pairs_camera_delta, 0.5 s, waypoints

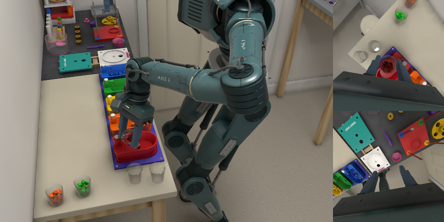R -234 -430 1476, 0 78 63, 7 -63 77, 60. L -106 76 1012, -19 87 45, -71 -44 55, 44. Base. Camera 801, 0 -78 -63

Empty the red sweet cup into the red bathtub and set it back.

R: position x=+0 y=+0 z=+0 | L: position x=+39 y=-38 z=+54 rotation rx=+12.6 ry=-4.7 rz=-16.2 grip=-3 | base forward=+0 left=+0 turn_left=+0.0
